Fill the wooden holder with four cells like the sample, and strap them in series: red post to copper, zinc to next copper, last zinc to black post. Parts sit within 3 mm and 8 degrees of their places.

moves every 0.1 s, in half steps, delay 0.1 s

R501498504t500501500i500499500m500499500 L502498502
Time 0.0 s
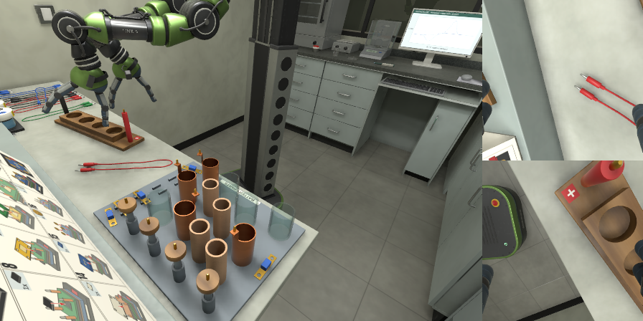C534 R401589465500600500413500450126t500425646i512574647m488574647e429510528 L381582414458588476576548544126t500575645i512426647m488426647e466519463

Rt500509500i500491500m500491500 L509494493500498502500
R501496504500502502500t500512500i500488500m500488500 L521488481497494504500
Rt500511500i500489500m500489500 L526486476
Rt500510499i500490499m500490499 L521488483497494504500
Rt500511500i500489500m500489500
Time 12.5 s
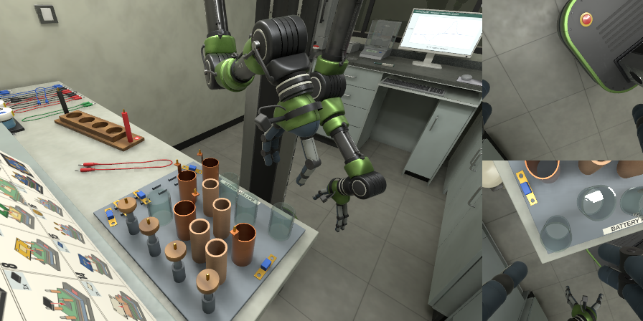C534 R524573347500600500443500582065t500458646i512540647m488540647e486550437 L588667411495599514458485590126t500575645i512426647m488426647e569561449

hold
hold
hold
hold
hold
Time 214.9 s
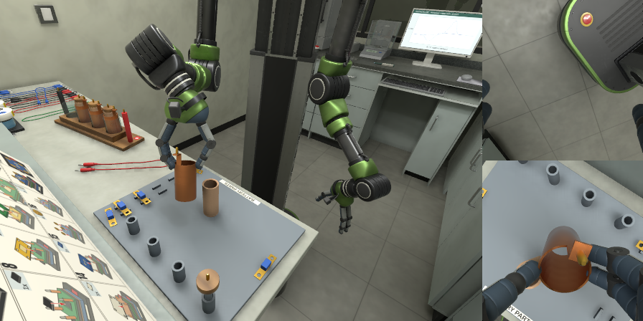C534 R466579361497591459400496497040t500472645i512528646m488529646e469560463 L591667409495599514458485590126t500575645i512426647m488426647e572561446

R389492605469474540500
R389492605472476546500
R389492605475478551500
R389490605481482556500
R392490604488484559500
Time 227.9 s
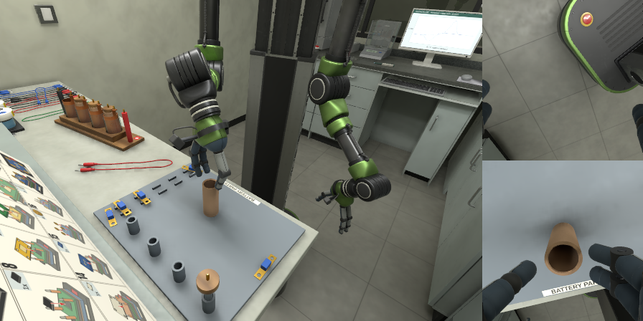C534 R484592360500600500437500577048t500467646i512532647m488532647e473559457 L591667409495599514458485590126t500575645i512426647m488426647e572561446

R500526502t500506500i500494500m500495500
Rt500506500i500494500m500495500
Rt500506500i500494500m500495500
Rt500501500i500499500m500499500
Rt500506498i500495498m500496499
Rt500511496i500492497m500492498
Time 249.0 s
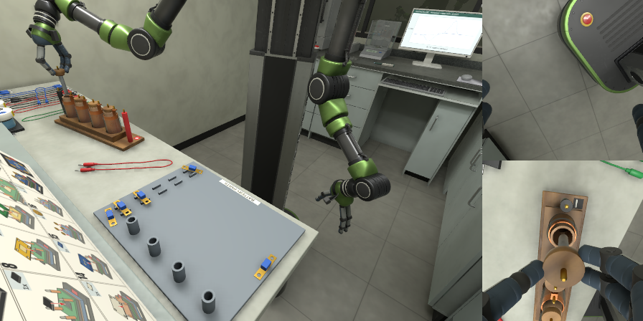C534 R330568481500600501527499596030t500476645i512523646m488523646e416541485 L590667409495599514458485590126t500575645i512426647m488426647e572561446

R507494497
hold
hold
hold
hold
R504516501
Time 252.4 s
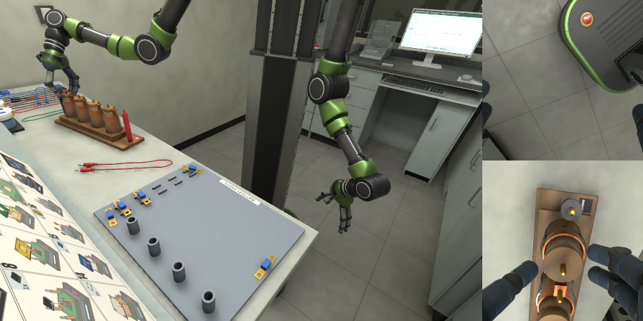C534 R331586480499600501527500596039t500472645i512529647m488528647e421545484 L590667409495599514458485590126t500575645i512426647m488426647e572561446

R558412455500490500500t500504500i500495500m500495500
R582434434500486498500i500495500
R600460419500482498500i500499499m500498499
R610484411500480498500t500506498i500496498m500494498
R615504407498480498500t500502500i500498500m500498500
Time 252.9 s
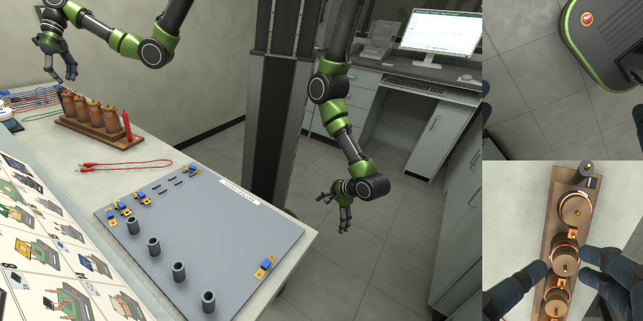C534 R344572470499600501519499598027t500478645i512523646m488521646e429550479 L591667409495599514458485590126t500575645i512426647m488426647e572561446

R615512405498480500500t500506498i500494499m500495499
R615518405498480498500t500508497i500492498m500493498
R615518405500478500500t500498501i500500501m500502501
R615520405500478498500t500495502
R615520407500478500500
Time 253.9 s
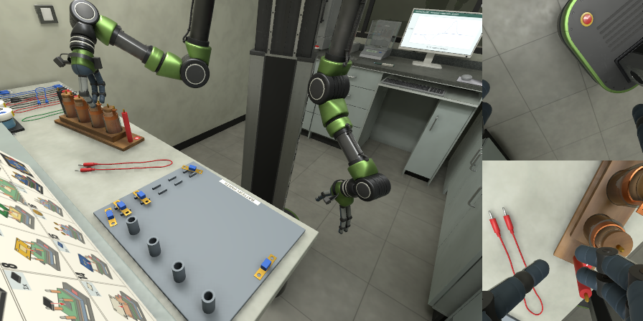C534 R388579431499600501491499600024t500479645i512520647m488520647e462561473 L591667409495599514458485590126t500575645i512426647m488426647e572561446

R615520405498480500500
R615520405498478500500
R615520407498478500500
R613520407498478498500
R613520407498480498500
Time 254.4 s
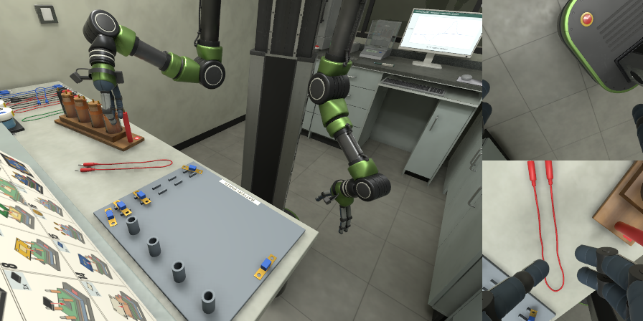C534 R409583414499600501478499598025t500479645i512520647m488520647e471561475 L591667409495599514458485590126t500575645i512426647m488426647e572561446

R613520407498480498500
R615520407498480500500
R615520407498480500500
R615520405498480500500
R613518405498480498500
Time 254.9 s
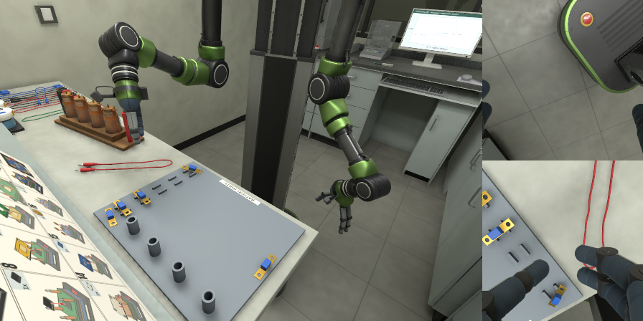C534 R433587393499600501463499593025t500479645i512520647m488521647e472561476 L591667409495599514458485590126t500575645i512426647m488426647e572561446

R613520405498480498500
R613518405498478498500
R613520405498478500500
R613518405498480500500
R613520405498480500500
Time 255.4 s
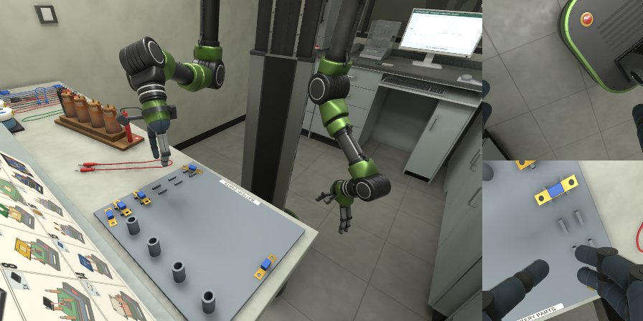C534 R453591376500600501451499587025t500479645i512520647m488521647e470561469 L591667409495599514458485590126t500575645i512426647m488426647e572561446

R615518405498480498500
R613520405498480498500
R613518407498480498500
R613518407498480500500
R613518407498478500500
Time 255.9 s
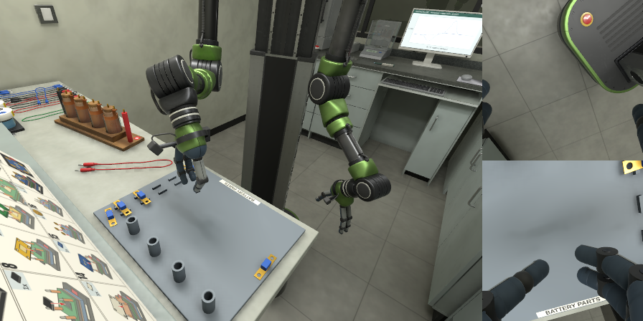C534 R475595357500600501440499580025t500479645i512520647m488521647e471559455 L591667409495599514458485590126t500575645i512426647m488426647e572561446

R613518405498478500500
R613518407498478498500
R613518407498480498500
R613518407498480498500
R606520412498482500500
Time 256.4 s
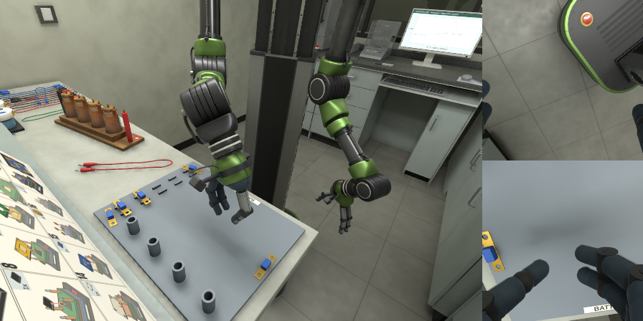C534 R500600336500600501428499569025t500479645i512520647m488521647e479550431 L591667409495599514458485590126t500575645i512426647m488426647e572561446

R594526420498482500500
R573532439498486500500
R547536461
R523532482
hold
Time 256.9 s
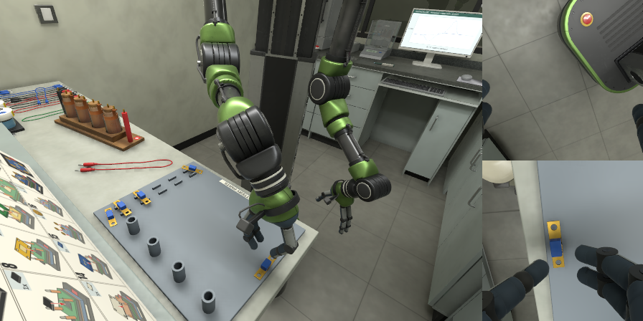C534 R516606322499600500421499562025t500479645i512520647m488521647e485539417 L591667409495599514458485590126t500575645i512426647m488426647e572561446

R502508500
hold
hold
hold
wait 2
R495500503
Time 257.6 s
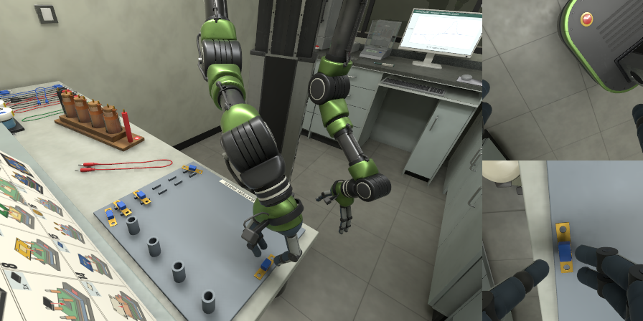C534 R517608321500600500421500562025t500479645i512520647m488521647e485538416 L591667409495599514458485590126t500575645i512426647m488426647e572561446

hold
R495500503
R497498504
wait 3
R497508504
R497520504
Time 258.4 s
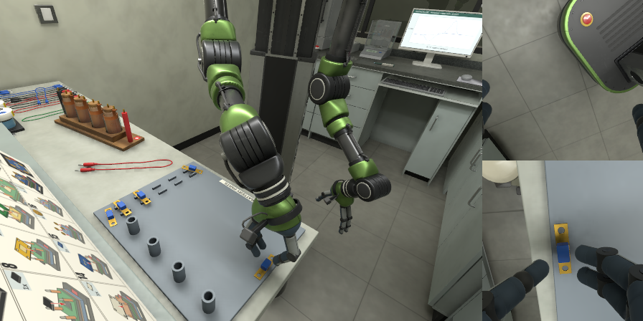C534 R516608322500600500421500562025t500479645i512520647m488521647e485539416 L591667409495599514458485590126t500575645i512426647m488426647e572561446

R497532504
R499540504t500504500i500495500m500495500
R499538504m500494500
R499532504t500505500i500494500
Rt500505500i500494500m500494500
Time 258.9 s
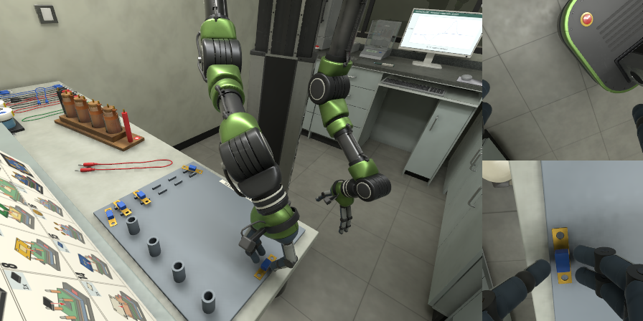C534 R516615322500600500421500562018t500482645i512516647m488517647e486537415 L591667409495599514458485590126t500575645i512426647m488426647e572561446

Rt500504500i500494500m500494500
Rt500505500i500494500m500494500
Rt500502499i500498499m500498499
Rt500506498i500496498m500496498
R500500502t500509495i500493496m500493496
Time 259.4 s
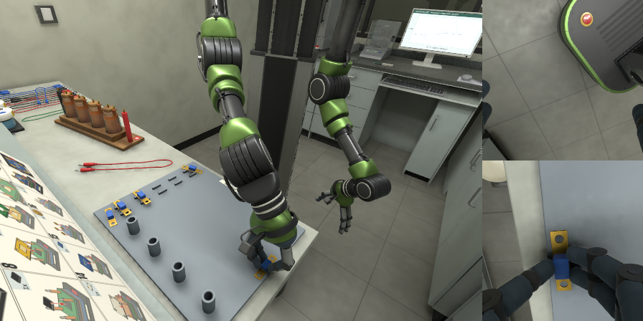C534 R516617322500600500421500562011t500485646i512512647m488513647e486537414 L591667409495599514458485590126t500575645i512426647m488426647e572561446

Rt500510496
Rt500510496i500492497m500492497
hold
R499488504
R499472504t500509497i500491497
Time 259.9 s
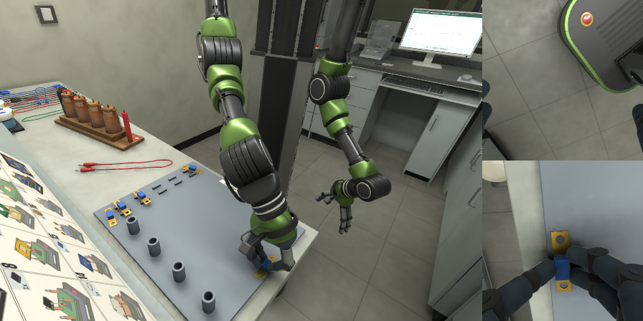C534 R516617322500600500421500562009t500486645i512512647m488512647e486537414 L591667409495599514458485590126t500575645i512426647m488426647e572561446

R490452511500502498500
R478434523500506498500
R456430545500514498500
R431438572500522500500
R412454591500528500500
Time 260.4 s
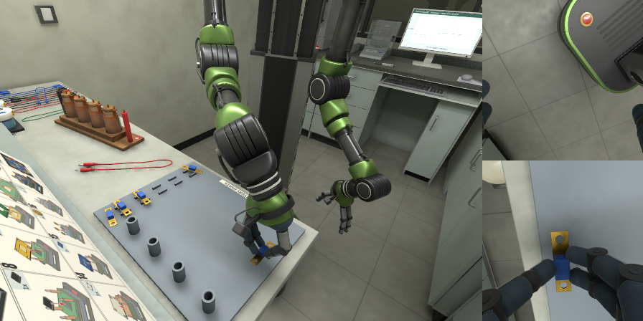C534 R513607325501600500424501565009t500486645i512512647m488512647e484542420 L591667409495599514458485590126t500575645i512426647m488426647e572561446

R402464601502532500500
R400470605502534500500
R398474605502534500500
R397476607502534500500
R398476605502532500500
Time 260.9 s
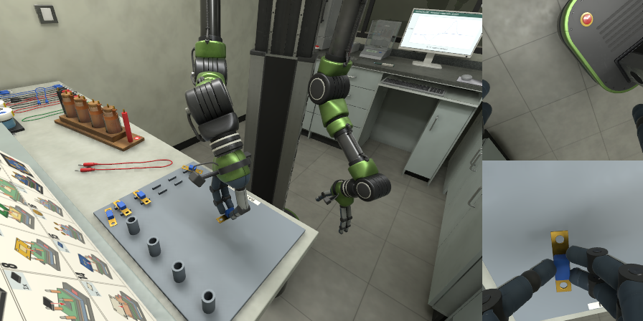C534 R492599347501600500441501581009t500486645i512512647m488512647e475556447 L591667409495599514458485590126t500575645i512426647m488426647e572561446

R400474605502532500500
R398474605502532500500
R398474605502534500500
R400476605502534500500
R400476605502534502500
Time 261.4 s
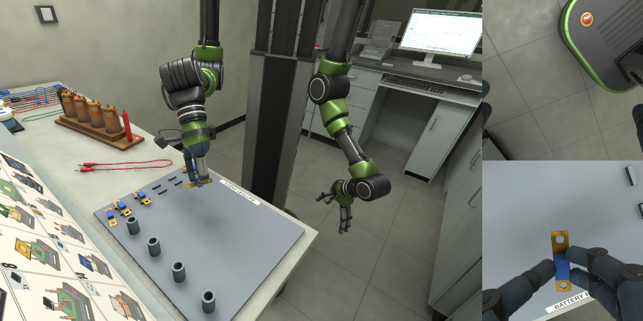C534 R474595365501600500459501591009t500486645i512512647m488512647e472560463 L591667409495599514458485590126t500575645i512426647m488426647e572561446

R400476605502532502500
R400474605502532502500
R400474605504532501500
R400474603504534501500
R400476603504534501500
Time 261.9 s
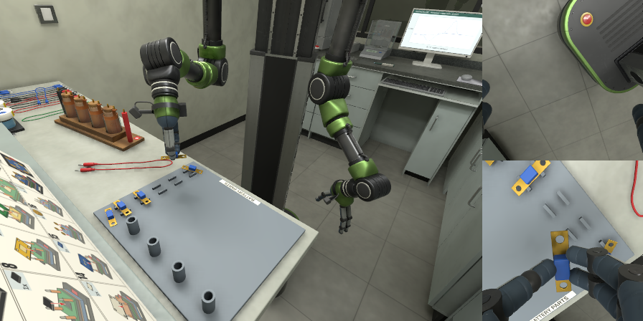C534 R454590386501600500480500598009t500486645i512512647m488512647e474561480 L591667409495599514458485590126t500575645i512426647m488426647e572561446

R400476603502534502500
R400476605502532502500
R400474605502532502500
R400476605502532500500
R400476603502534500500
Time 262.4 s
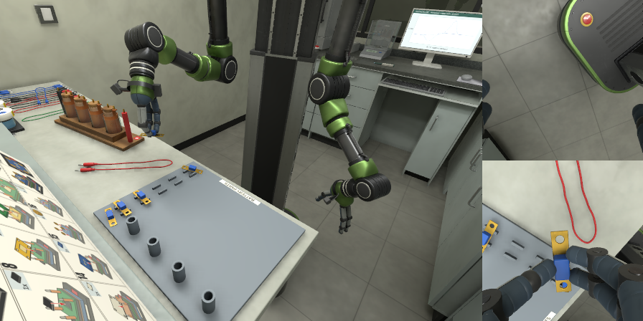C534 R432585408502600501505499600009t500486645i512512647m488512647e482560488 L591667409495599514458485590126t500575645i512426647m488426647e572561446

R398476603502534502500
R398474603504534503500
R398474603504532503500
R398474603504532503500
R398476603502532502500
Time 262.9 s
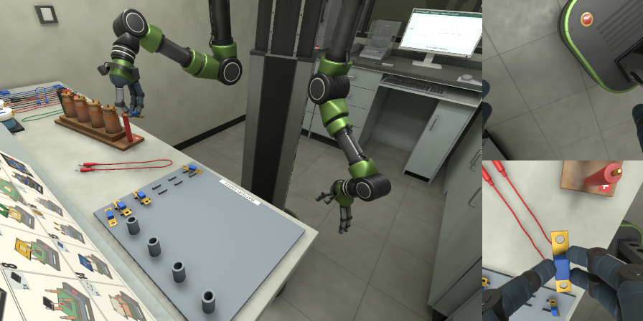C534 R415580426502600501526498597009t500486645i512512647m488512647e485560485 L591667409495599514458485590126t500575645i512426647m488426647e572561446

R403482599502532500500
R410490591502528500500
R429504573502522500500
R453518549502514502500
R473522528502508502500
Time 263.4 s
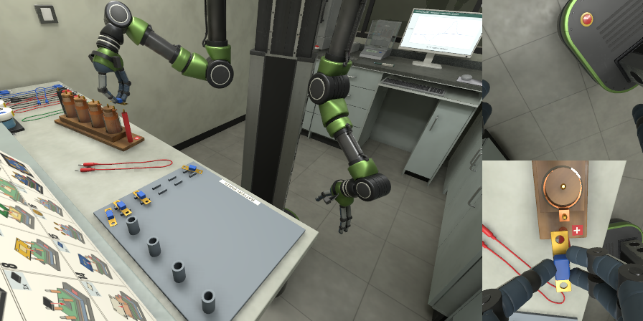C534 R397579445502600502545498589009t500486645i512512647m488512647e478561478 L591667409495599514458485590126t500575645i512426647m488426647e572561446

R490518513
hold
hold
hold
hold
hold
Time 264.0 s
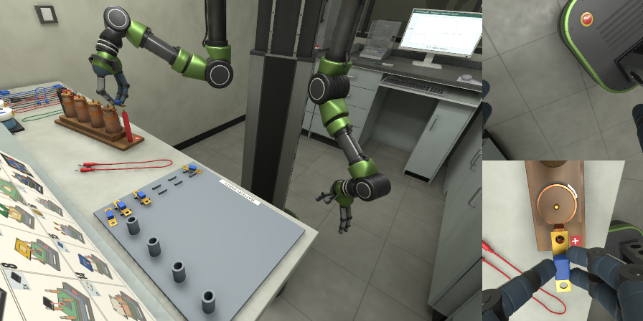C534 R395581446501600502546497589009t500486645i512512647m488512647e479561478 L591667409495599514458485590126t500575645i512426647m488426647e572561446

hold
R502500500
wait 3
R502504500502502502500
R502510500
R504518501504502503500
R504522501
R502524500
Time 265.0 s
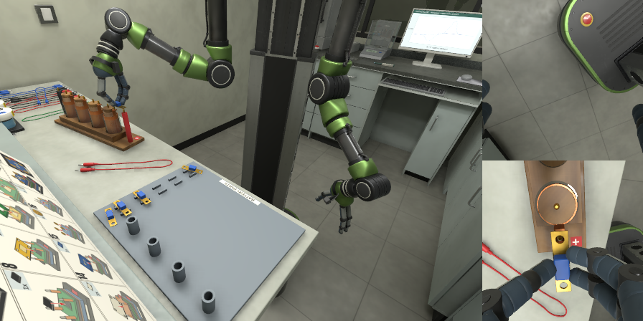C534 R396583446500600504547497588009t500486645i512512647m488512647e481561478 L591667409495599514458485590126t500575645i512426647m488426647e572561446

R502522500
hold
R502508502
hold
hold
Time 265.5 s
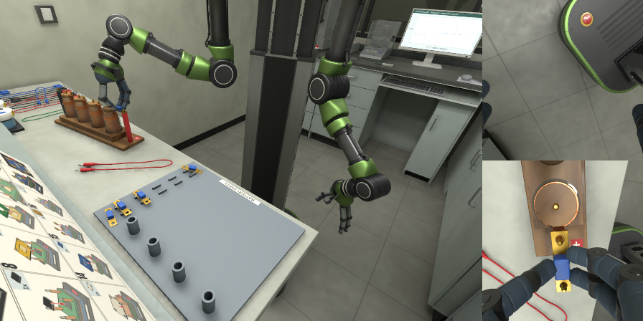C534 R396586446500600504547496588009t500486645i512512647m488512647e482561479 L591667409495599514458485590126t500575645i512426647m488426647e572561446

hold
R500500500t500507497i500493497m500494498
Rt500502499i500498499m500498499
Rt500499500i500501500m500501500
Rt500498500i500502500m500502500
Rt500497500i500503500m500503500
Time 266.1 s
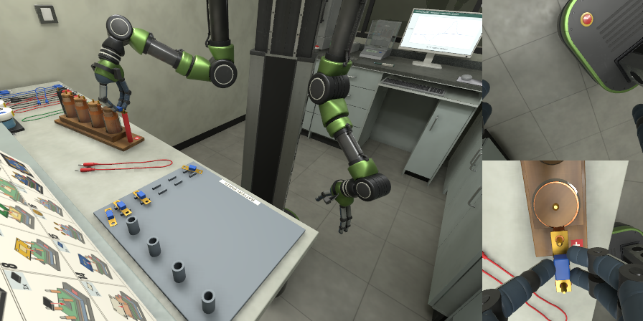C534 R396587446500600504547496588011t500485645i512513647m488513647e482561479 L591667409495599514458485590126t500575645i512426647m488426647e572561446

Rt500496500i500504500m500504500
R502500502t500494500i500507500m500506500
Rt500496501i500505500
hold
R500496502
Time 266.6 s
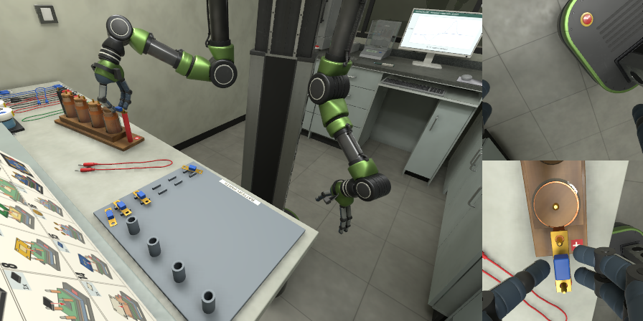C534 R396587446500600504547496588024t500479645i512520647m488519647e482561479 L591667409495599514458485590126t500575645i512426647m488426647e572561446

R500482500
R500466498
R497456481498502502500
R494458461498506502500
R489484429498510500500
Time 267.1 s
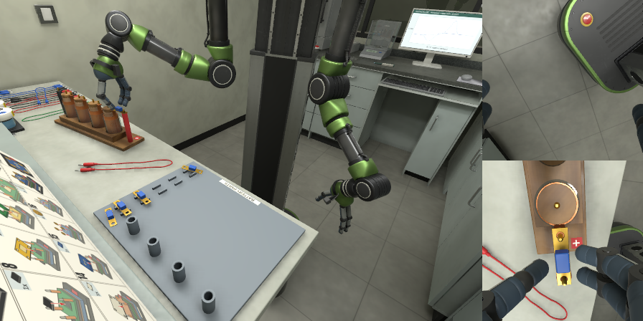C534 R396583445500600504547497588025t500478646i512520647m488520647e481561478 L591667409495599514458485590126t500575645i512426647m488426647e572561446

R486514402498514500500
R485544384496518499500
R482562377496518501500
R483576380496518501500
R484586388496516501500
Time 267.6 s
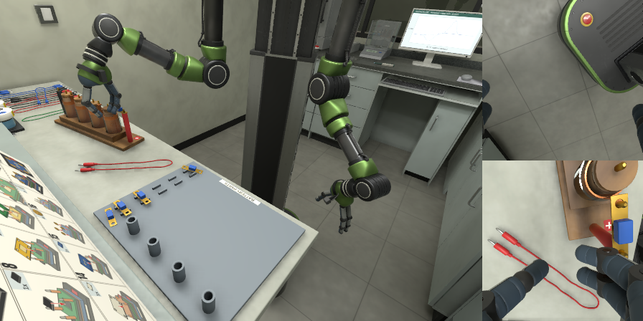C534 R392587425500600503556498583025t500478646i512520647m488520647e472561476 L591667409495599514458485590126t500575645i512426647m488426647e572561446

R489592407496514501500
R491592430496510501500
R495580457
R498562477
R499538492498502500500
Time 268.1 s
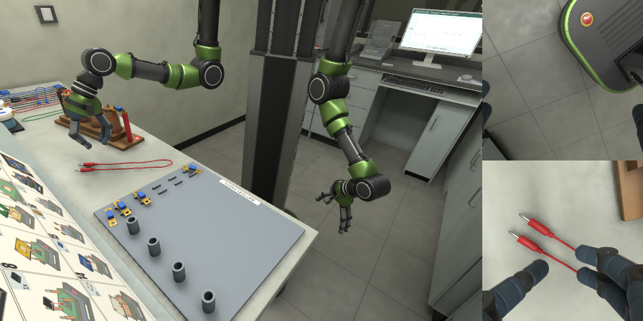C534 R390604408500600501562499578025t500478646i512520647m488520647e469561473 L591667409495599514458485590126t500575645i512426647m488426647e572561446

hold
hold
hold
hold
B500501500
B502507500
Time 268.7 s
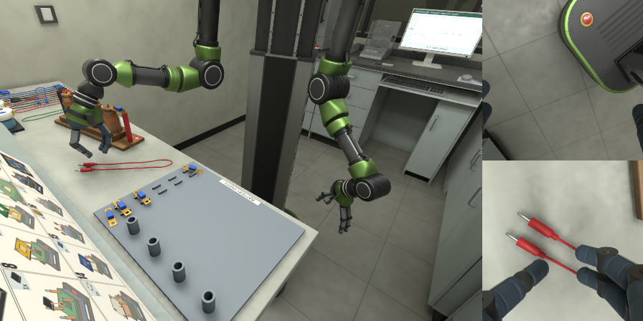C534 R390608408501600500563499578025t500478646i512520647m488520647e469561473 L591667409495599514458485590126t500575645i512426647m488426647e572561446

B507518501
B512531501
B516543502
B519552502
B521559502
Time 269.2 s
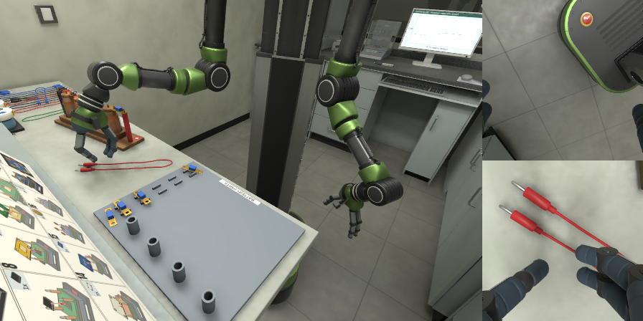C534 R398608400501600500563500578025t500478646i512520647m488520647e478561466 L599667402495599513458486590126t500575645i512426647m488426647e581561438

B522561502
B522561502
B521557502
B518551502
B515542502
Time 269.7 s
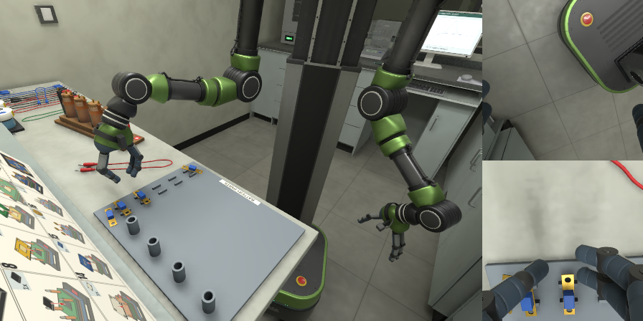C534 R427608375500600500562499578025t500478646i512520647m488520647e507561440 L628668379494599514457485589126t500575645i512426647m488426647e610561414

B511532501
B507519500
hold
hold
hold
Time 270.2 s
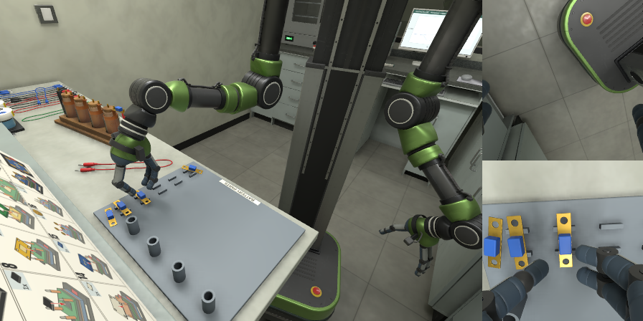C534 R437607367500600501562500579025t500478646i512520647m488520647e514561434 L638668371494599514457485589126t500575645i512426647m488426647e618561409

hold
hold
hold
hold
hold
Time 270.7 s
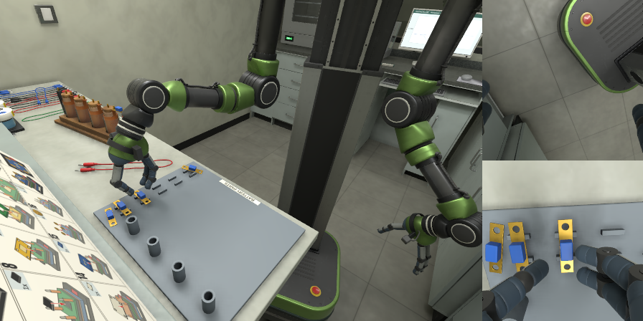C534 R436608368500600500562499579025t500478646i512520647m488520647e514561434 L637667372495599514457485589126t500575645i512426647m488426647e618561409

hold
R497504508498502500500
R496512512498506500500
R498524514498508500500
R498534512t500505500i500495500m500495500
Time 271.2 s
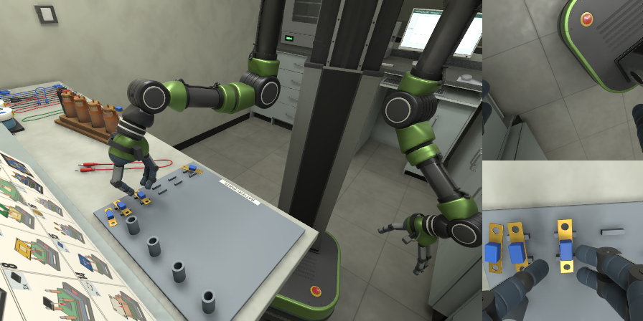C534 R436608368501600500563500578025t500478646i512520647m488520647e514561434 L637667372495599514457485589126t500575645i512426647m488426647e618561408

R498534510t500506500i500494500m500494500
R499530506t500506500
R501520504t500506500i500494500m500494500
Rt500506500i500494500m500494500
R502504502t500504500i500494500m500494500
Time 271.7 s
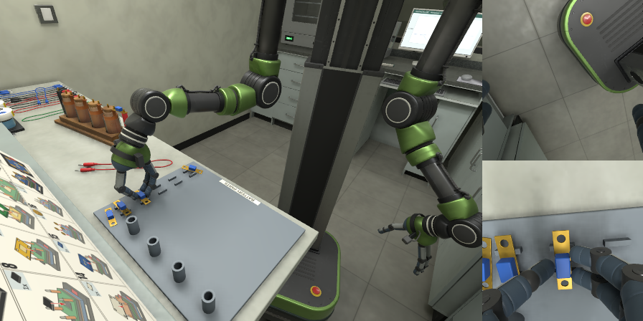C534 R435614369501600499565500576013t500485646i512514647m488514647e515561435 L637667372495599514457485589126t500575645i512426647m488426647e618561408

Rt500504498i500497498m500498498
Rt500507496i500495497m500496497
Rt500511494i500493496m500493496
R500492502
R502474502t500509496i500492497
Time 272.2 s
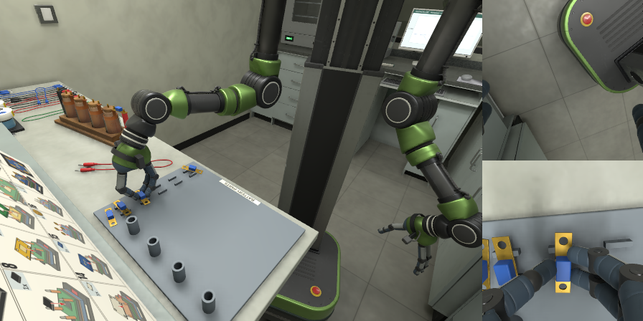C534 R435615370501600499565500576008t500487645i512513647m488513646e515561435 L637667372495599514457485589126t500575645i512426647m488426647e618561408

R499448508t500508497m500492497
R496420522500498500500
R489402543500492500500
R483396566500486500500
R478400586500482500500
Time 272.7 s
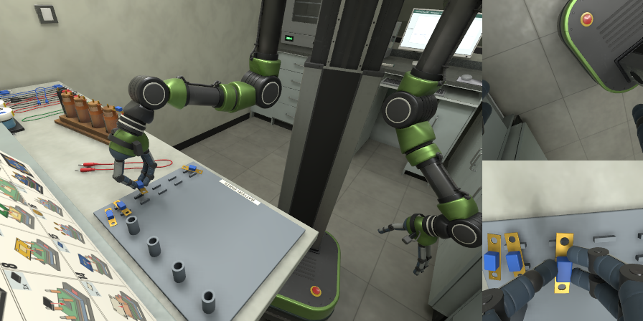C534 R435605372501600499564500577008t500488645i512513647m488513646e515561435 L637667372495599514457485589126t500575645i512426647m488426647e618561408

R475406601502480500500
R472412609502478500500
R471416613502478500500
R471418613502476498500
R472418611502478498500
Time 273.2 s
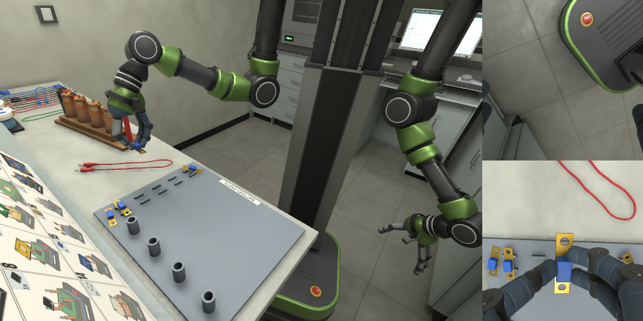C534 R429585393500600500552500586008t500488645i512513647m488513646e513561436 L637667372495599514457485589126t500575645i512426647m488426647e618561408

R472426607502478498500
R474438597502480500500
R479462580502484500500
R487488557502488500500
R493506533
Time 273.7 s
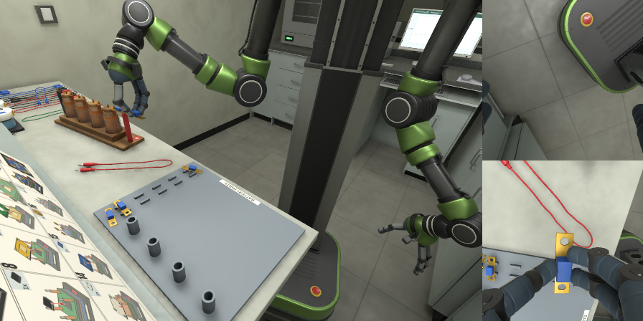C534 R424573412500600500540499592008t500488645i512513647m488513646e504560436 L637667372495599514457485589126t500575645i512426647m488426647e618561408

R497510516
hold
R502502502
hold
hold
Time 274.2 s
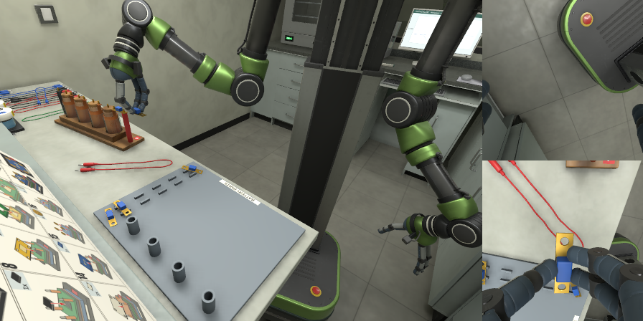C534 R423574415501600501538499593008t500488645i512513647m488513646e504560436 L637667372495599514457485589126t500575645i512426647m488426647e618561408

B499497500
B496488500
B491476499
B485463498
B481452497
